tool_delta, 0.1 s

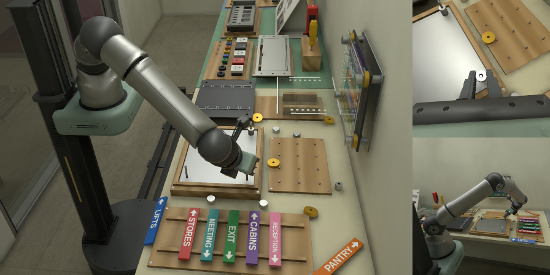R 58 715 836, 35 77 54, 84 0 -54, 18. Base. Camera 786, -4 59 81, 100 7 0

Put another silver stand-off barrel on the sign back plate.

R498500502500500500482
